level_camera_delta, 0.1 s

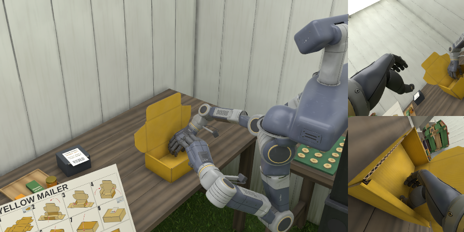R 34 1086 1544, -29 93 22, -70 -4 -71, 38, tips 16 26 123, 21 77 125, 4 80 124, -13 82 122, -27 85 109. L 59 760 1073, -41 53 74, 7 82 -56, 55, tips 15 -12 125, 21 -82 125, 4 -82 125, -13 -82 122, -27 -84 109. Base. Camera 1904, 0 50 87, 100 0 0

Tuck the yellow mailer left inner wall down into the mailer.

R503482498501501500512t500489502i500502501m500501501r500500500l499500500 L498499501501500498501t500500500i500499500m500500500r500500500l500500500 B500500500
